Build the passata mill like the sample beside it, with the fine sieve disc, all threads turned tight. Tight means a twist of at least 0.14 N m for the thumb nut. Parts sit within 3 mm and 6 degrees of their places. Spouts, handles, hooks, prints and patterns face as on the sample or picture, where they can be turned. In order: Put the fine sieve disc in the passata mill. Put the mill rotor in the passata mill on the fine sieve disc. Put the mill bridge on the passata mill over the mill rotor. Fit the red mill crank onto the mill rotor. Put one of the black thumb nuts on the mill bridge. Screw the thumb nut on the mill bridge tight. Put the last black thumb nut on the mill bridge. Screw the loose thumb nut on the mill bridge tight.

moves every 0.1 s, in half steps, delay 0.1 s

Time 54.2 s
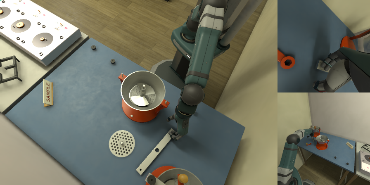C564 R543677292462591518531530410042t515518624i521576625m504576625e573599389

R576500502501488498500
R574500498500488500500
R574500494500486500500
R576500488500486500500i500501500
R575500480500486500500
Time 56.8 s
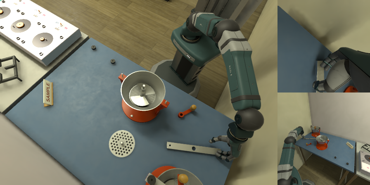C564 R589677269459591507556531423042t515518624i521576626m504576625e591614374

hold
hold
R497478501500502500500
R496456500499506497500
R484452500495518492500i500499500
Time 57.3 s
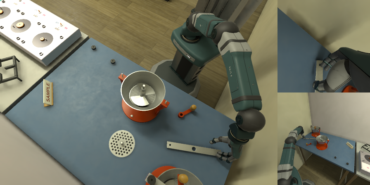C564 R589674268459591507555531422043t515518624i521577626m504576625e591615373

R468464499491532488500
R451478500486548480500
R441490501482560475500
R433496501480564471500
R433500501480564471500
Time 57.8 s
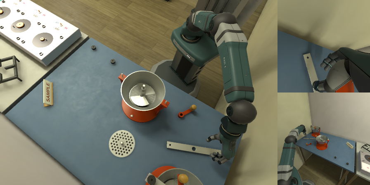C564 R579667268478597509524514404042t515518624i521576626m504576625e586609377

R441508501482556472500
R452520501483544478500
R470534503489526487500
R485542502494512494500
R494530501
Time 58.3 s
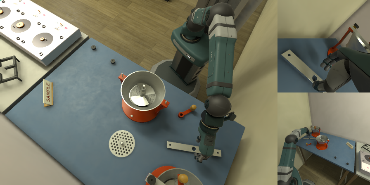C564 R568673268500600500486500401042t515518624i521576626m504576625e581604383

R497512501
hold
hold
R500516500
R500530500
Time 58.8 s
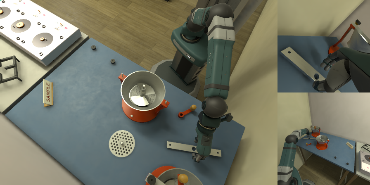C564 R567676268500600500486500401042t515518624i521576626m504576625e580604383

R500532500
R500522500
R500512500
hold
hold
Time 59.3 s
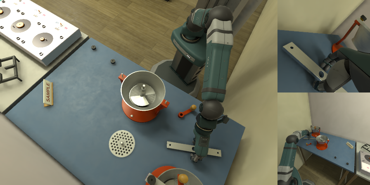C564 R568682268500600500486500401042t515518624i521576626m504576625e580605381

hold
Rt500505500i500494500m500495500
hold
Ri500494500m500495500
Rt500504500i500494500m500495500
Rt499504500i500494500m500495500
Ri500494500m500495500
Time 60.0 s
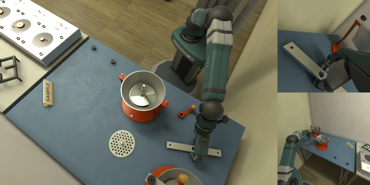C564 R568682268500600500486500401031t516523624i521569626m504570625e580605381

Rt500501500m500495500
Rt500499500i500499500m500495500
Rt501507498i500495498m500499499
Rt501518495i499489496m500497498
Rt502527492i499484495m500494497
